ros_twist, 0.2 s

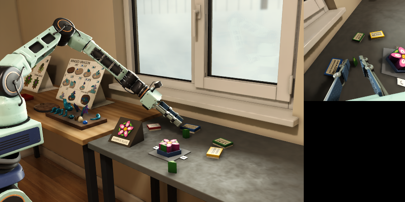R 649 -273 885, 35 -68 -64, -89 -46 0, 35. Base. Camera -398 -1093 1343, 71 66 -27, 67 -74 -4

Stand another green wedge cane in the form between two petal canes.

twist: {linear: {x: 0.029, y: -0.056, z: -0.055}, angular: {x: 0.00, y: 0.00, z: -0.03}}
gripper: {position: 0.035}
cmd_vel: {linear: {x: 0.000, y: 0.000}, angular: {z: 0.00}}
